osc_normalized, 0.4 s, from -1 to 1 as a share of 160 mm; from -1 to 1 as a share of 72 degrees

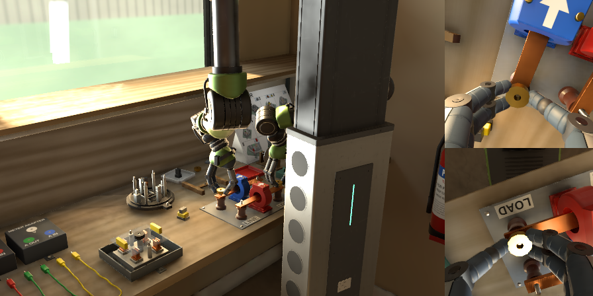R 247 -85 74, 0 6 -100, -4 100 6, 19, tips 0 -19 145, 12 17 145, -12 16 146. L 288 119 75, 6 3 -100, -87 -48 -7, 18, tips 0 18 145, 12 -18 146, -12 -17 146. Base. Camera -910 766 702, 83 -45 -33, -48 -88 -1

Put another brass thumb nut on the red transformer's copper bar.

[-0.006, 0.004, -0.002, -0.002, -0.001, -0.622, 0.94, 0.000, 0.000, 0.000, 0.000, 0.000, 0.000, 0.000, 0.000, 0.000, 0.003, 0.013, -0.006, 0.000, -0.001, -0.621, 0.94, 0.000, -0.004, -0.006, 0.000, -0.006, 0.004, 0.000, 0.000, 0.000, 0.000, 0.000, 0.000]
